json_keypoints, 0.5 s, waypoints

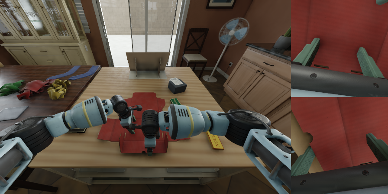R 430 -22 26, 4 -2 -100, 100 -2 4, 104. L 534 75 17, 0 -27 -96, -100 1 0, 77. Base. Head 0 42. Camera 203 0 559, 74 0 -67, 0 -100 0
{"right": {"points": [425.2, -20.2, 146.1, 368.1, -21.1, 23.7, 492.1, -23.2, 28.7]}, "left": {"points": [534.4, 108.0, 132.4, 486.1, 76.1, 16.7, 582.9, 74.7, 17.1]}, "base": [0.0, 0.0, 0.000], "head": [0.001, 0.733]}

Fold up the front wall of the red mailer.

{"right": {"points": [461.8, -20.8, 171.6, 399.2, -21.6, 52.1, 522.6, -23.7, 51.1]}, "left": {"points": [529.0, 107.8, 116.8, 479.6, 77.2, 0.9, 577.9, 75.3, 1.2]}, "head": [-0.001, 0.734]}
